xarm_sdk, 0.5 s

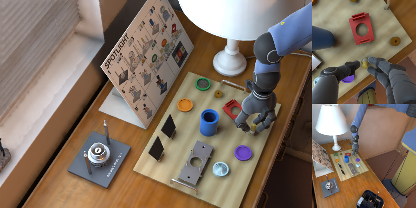R 483 -557 817, 1 0 -100, -74 -67 -1, 20, tips 0 -22 176, 15 20 178, -15 21 178. Base. Camera 406 408 2222, 24 -53 -81, -92 -39 -1
arm.set_servo_cartesian([482.9, -557.0, 816.7, -179.5, -0.2, -48.1])
arm.set_gripper_position(109)
arm.move_thumb(0.0, -21.6, 176.1)
arm.move_index(15.2, 20.2, 177.8)
arm.move_middle(-15.2, 20.6, 178.0)
base.move(0.0, 0.0, 0.0)

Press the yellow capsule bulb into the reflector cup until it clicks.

arm.set_servo_cartesian([482.7, -556.9, 817.1, -179.4, -0.3, -48.1])
arm.set_gripper_position(56)
arm.move_thumb(0.0, -16.6, 176.1)
arm.move_index(15.2, 14.3, 177.9)
arm.move_middle(-15.2, 14.2, 178.1)
